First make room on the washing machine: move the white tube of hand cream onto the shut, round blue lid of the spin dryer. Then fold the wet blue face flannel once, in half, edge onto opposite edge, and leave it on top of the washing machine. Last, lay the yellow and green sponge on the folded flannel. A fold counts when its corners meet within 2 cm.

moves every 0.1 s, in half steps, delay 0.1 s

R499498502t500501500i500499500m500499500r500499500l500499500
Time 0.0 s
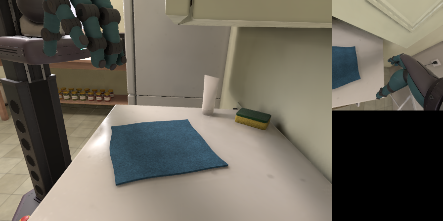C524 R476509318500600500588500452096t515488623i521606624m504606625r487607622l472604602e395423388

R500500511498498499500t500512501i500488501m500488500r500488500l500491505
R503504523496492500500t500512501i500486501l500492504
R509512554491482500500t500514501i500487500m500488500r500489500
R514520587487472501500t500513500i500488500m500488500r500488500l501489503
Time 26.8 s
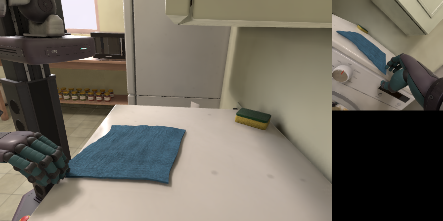C524 R448571332562579496579438496040t515519624i521574626m503574625r487575622l472577609e343493375

R504514502497500457500e496600518
R504514502498500464500
R502510501499500473500
R502506501499500482500
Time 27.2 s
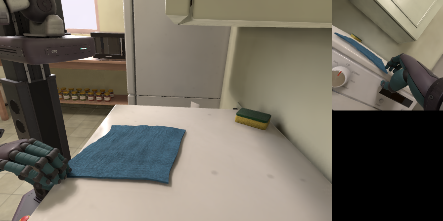C524 R450573332578563495563422497040t515519624i521574626m503574625r487575622l472577609e343507377

hold
hold
hold
hold
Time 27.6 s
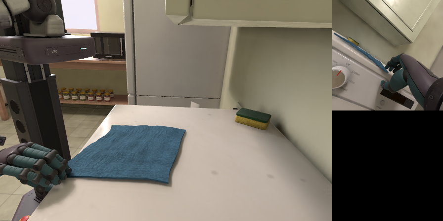C524 R450574332581558495558418497040t515519624i521574626m503574625r487575622l472577609e344510378

R501496503t500505500i500494500m501495500r500494500l500495500
R504492502
R503490503i500494500m500495500r500494500l500495500
R499490502t500504500i500494500m500495500r500494500l500495500
R497492503i500494500m500495500r500494500l500495500
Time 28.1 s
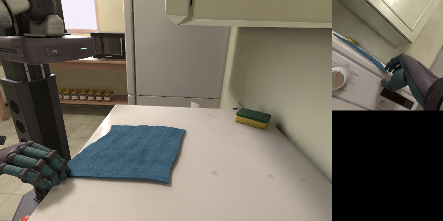C524 R450573332581558495558419497029t515524624i521568626m504569625r487568622l472571609e343509378

R495492502t500504500i500494499m500495500r500494500l500495500
R495492502t500504500i500493499m500495500r500494500l500495500
R495492502t500504500i500494500m500495500r500494500l500494500
R497492503t500504500i500495500m500495500r500494500l500494500
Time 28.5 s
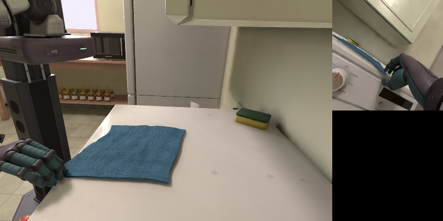C524 R449572332581558495558419497018t515529624i521561625m504562625r487560622l472564609e343508378

R497492503t500504500i500494500m500495500r500494500l500494500
R497490503t500504500i500494500m500495500r500494500l501494500
R495490502t500504500i500493500m500495500r500494499l501494500
Rt500505500i500492499m500495500r500494499l500494500
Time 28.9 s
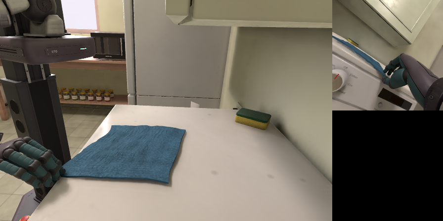C524 R449570332581558495558419497008t515533624i521556627m504556625r487552622l472556609e342507378

Rt499505500i500491498m500495500l500494500
Rt499506500m500495500l500495500
R499498502t500507500i499495499m500495500
R501494503500500504500t500506499m500498500
